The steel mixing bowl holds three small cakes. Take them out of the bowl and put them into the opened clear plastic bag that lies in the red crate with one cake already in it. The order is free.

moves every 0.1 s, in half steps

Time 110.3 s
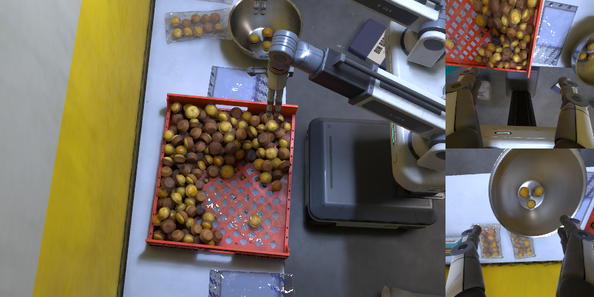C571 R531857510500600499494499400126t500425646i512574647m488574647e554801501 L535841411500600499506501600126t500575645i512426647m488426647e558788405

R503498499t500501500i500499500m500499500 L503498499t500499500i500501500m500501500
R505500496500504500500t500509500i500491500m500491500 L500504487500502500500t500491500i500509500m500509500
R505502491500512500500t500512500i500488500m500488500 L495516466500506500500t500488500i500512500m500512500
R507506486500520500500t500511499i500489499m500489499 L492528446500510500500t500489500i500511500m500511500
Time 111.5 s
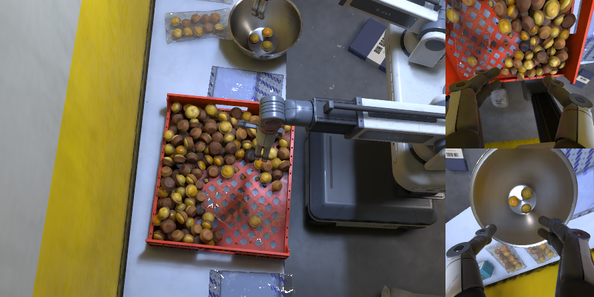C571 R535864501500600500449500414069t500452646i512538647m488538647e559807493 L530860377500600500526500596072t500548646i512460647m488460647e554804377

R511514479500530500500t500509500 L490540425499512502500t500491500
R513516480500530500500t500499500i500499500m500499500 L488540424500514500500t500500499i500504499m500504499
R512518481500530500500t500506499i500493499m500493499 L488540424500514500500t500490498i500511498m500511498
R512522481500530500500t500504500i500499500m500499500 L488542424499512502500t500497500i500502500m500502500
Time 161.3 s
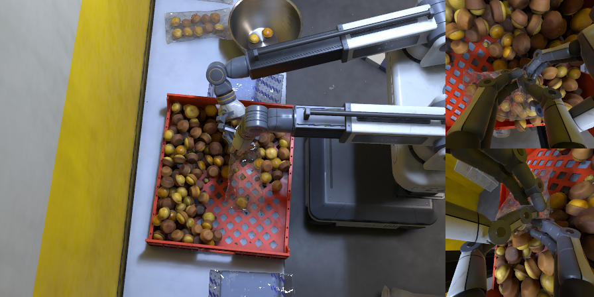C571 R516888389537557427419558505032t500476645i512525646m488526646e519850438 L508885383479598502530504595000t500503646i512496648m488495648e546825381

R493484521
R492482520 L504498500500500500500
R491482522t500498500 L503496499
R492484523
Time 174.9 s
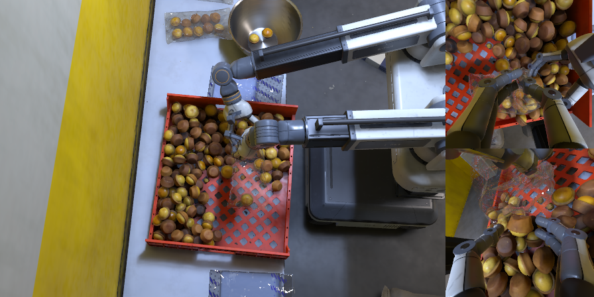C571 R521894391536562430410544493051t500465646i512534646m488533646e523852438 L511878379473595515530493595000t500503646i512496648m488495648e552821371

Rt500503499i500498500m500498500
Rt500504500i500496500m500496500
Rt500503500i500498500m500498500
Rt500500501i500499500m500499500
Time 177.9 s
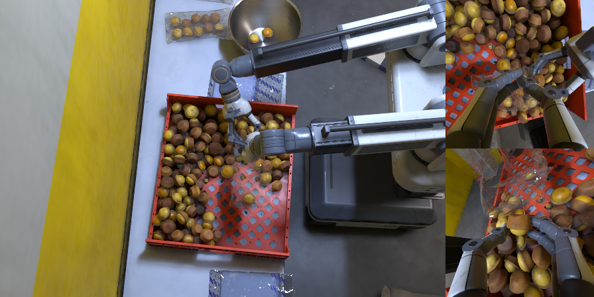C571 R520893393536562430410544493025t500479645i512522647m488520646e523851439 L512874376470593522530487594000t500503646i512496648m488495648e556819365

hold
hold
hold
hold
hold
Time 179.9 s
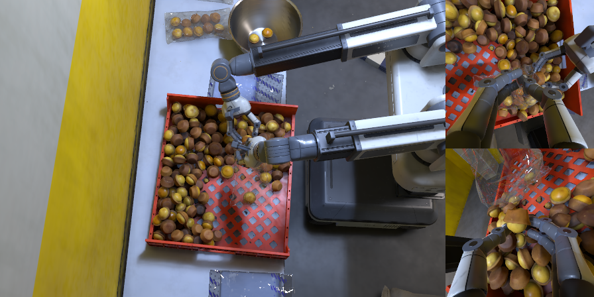C571 R519892394536562430410544493024t500479645i512521647m488520646e522851440 L513871373467590528531482594000t500503646i512496648m488495648e558818360

hold
hold
hold
hold
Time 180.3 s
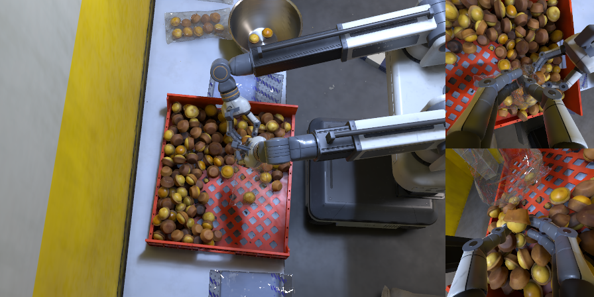C571 R519892393536562430410544493024t500479645i512521647m488520646e522851440 L513871373467590528531482594000t500503646i512496648m488495648e558818360

hold
hold
hold
hold
hold
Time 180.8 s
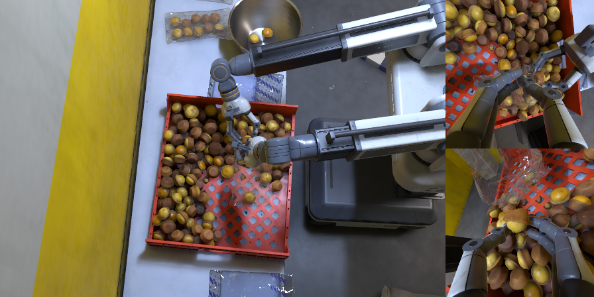C571 R519892393536562430410544493024t500479645i512521647m488520646e522851440 L513871373467590528531482593000t500503646i512496648m488495648e558818360

hold
hold
hold
hold
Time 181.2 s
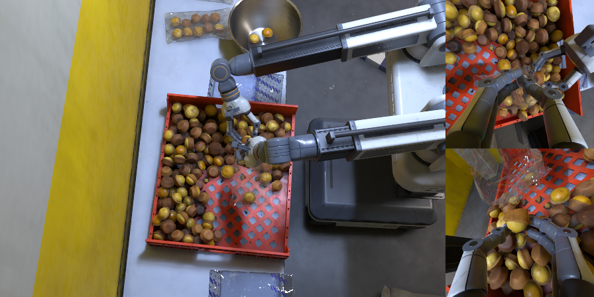C571 R519892393536562430410544493024t500479645i512521647m488520646e522851440 L513871373467590528531482593000t500503646i512496648m488495648e558818360

hold
hold
hold
hold
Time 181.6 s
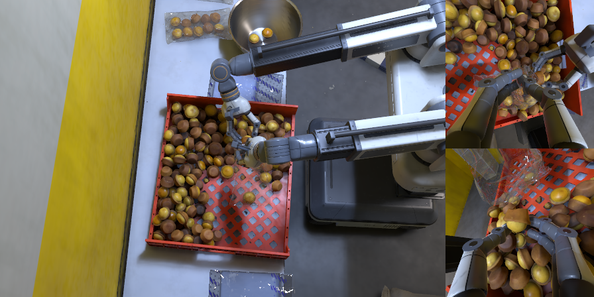C571 R519892393536562430410544493024t500479645i512521647m488520646e522851440 L513871373467590528531482593000t500503646i512496648m488495648e558818360

hold
hold
hold
hold
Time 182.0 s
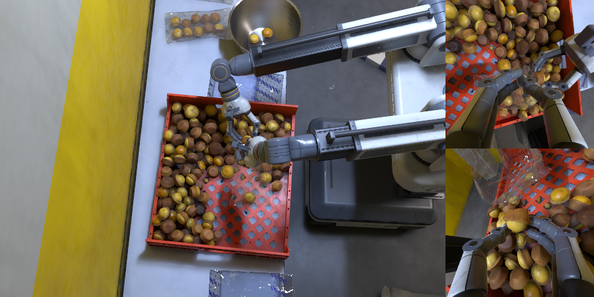C571 R519892393536562430410544493024t500479645i512521647m488520646e522851440 L513871373467590528531482593000t500503646i512496648m488495648e558818360

hold
hold
hold
hold
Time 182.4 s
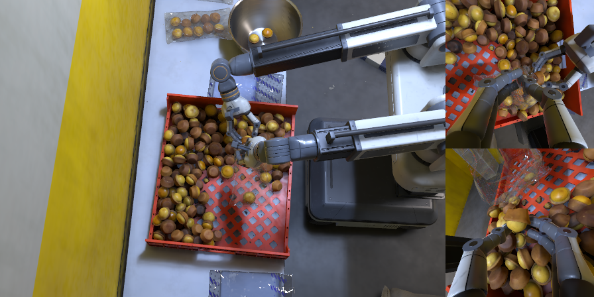C571 R519892393536562430410544493024t500479645i512521647m488520646e522851440 L513871373467590528531482593000t500503646i512496648m488495648e558818360

hold
hold
hold
hold
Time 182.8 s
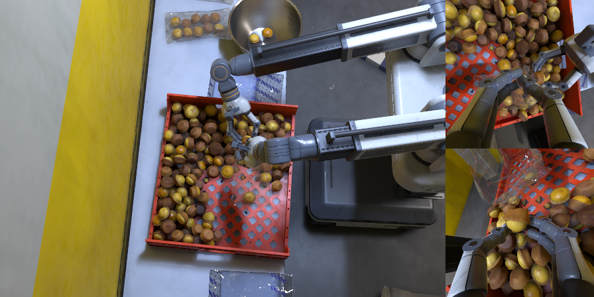C571 R519892393536562430410544493024t500479645i512521647m488520646e522851440 L513871373467590528531482593000t500503646i512496648m488495648e558818360

hold
hold
hold
hold
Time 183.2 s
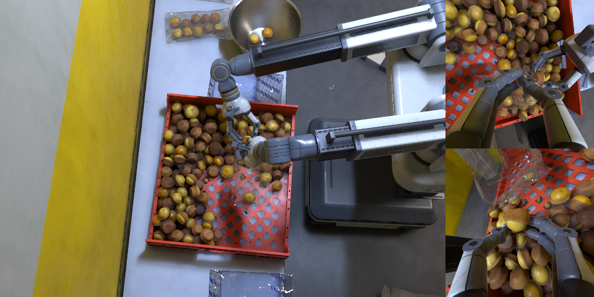C571 R519892393536562430410544493024t500479645i512521647m488520646e522851440 L513871373467590528531482593000t500503646i512496648m488495648e558818360

hold
hold
hold
hold
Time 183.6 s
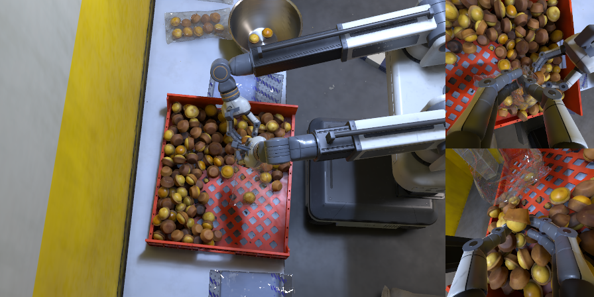C571 R519892393536562430410544493024t500479645i512521647m488520646e522851440 L513871373467590528531482593000t500503646i512496648m488495648e558818360

hold
hold
hold
hold
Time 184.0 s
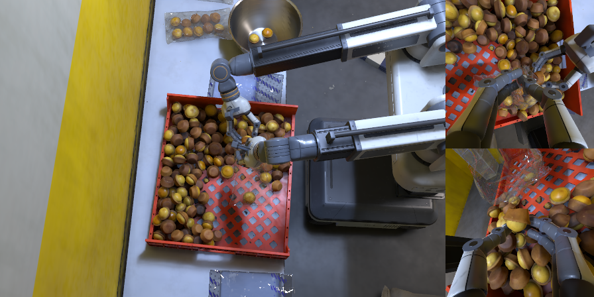C571 R519892393536562430410544493024t500479645i512521647m488520646e522851440 L513871373467590528531482593000t500503646i512496648m488495648e558818360

hold
hold
hold
hold
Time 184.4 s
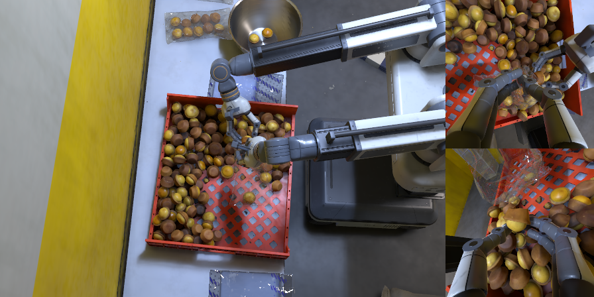C571 R519892393536562430410544493024t500479645i512521647m488520646e522851440 L513871373467590528531482593000t500503646i512496648m488495648e558818360

hold
hold
hold
hold
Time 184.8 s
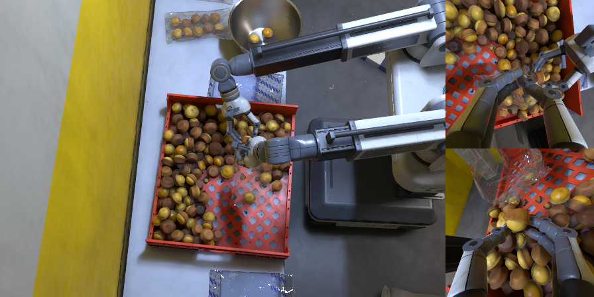C571 R519892393536562430410544493024t500479645i512521647m488520646e522851440 L513871373467590528531482593000t500503646i512496648m488495648e558818360

hold
hold
hold
hold
hold
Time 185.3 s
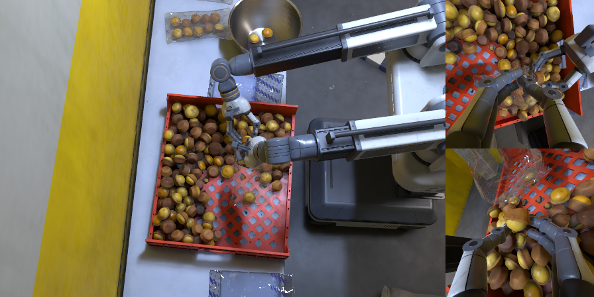C571 R519892393536562430410544493024t500479645i512521647m488520646e522851440 L513871373467590528531482593000t500503646i512496648m488495648e558818360

hold
hold
hold
hold
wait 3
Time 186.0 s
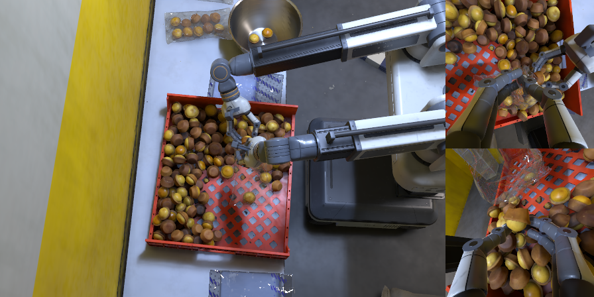C571 R519892393536562430410544493024t500479645i512521647m488520646e522851440 L513871373467590528531482593000t500503646i512496648m488495648e558818360

hold
hold
hold
hold
